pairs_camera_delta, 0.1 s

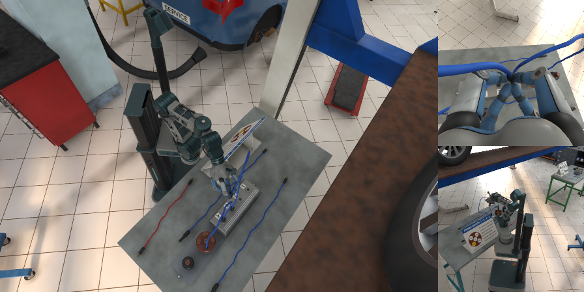R 44 212 1102, 29 89 35, -95 23 22, 10, tips 0 -20 155, 19 0 156, 0 9 150, -8 0 149. Base. Camera 1363, 4 -51 -86

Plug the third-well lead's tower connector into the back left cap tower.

position x=-39 y=+11 z=-3 rotation rx=+3.1 ry=+9.5 rz=+6.2 grip=-10 thumb thumb_x=+0 thumb_y=+21 thumb_z=-12 index index_x=-37 index_y=-1 index_z=-28 middle middle_x=+0 middle_y=-22 middle_z=-16 ring ring_x=+21 ring_y=+0 ring_z=-16 | base forward=+0 left=+0 turn_left=+0.0
